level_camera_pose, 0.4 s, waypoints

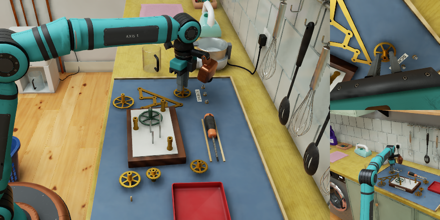R 69 638 990, 0 100 0, 59 0 81, 23. Camera 694, 0 61 80, 100 -1 0
R517660497500600500559500581023

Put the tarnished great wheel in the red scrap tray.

R516645495500600500548500588023
